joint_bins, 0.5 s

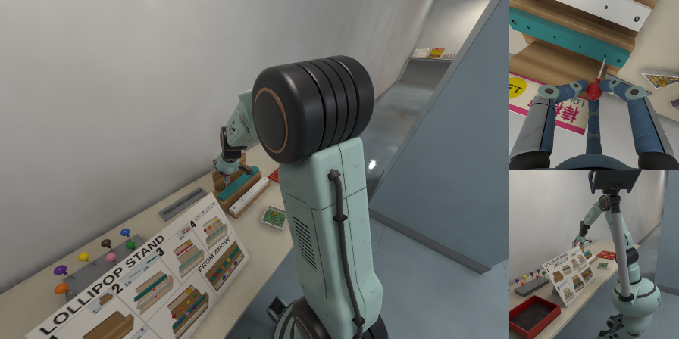R joints 22 10 110 14 26 -112, 495 -186 187, 43 -12 -90, 18 98 -4, 21, tips 0 -19 146, 15 9 146, -17 9 146. Torso joints 232. Base. Camera 32 146 670, 52 -58 -63, -75 -67 0

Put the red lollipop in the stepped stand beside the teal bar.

124 131 131 114 119 141 10 128 128 128 129 126 129 128 128 128 128 128 128 128
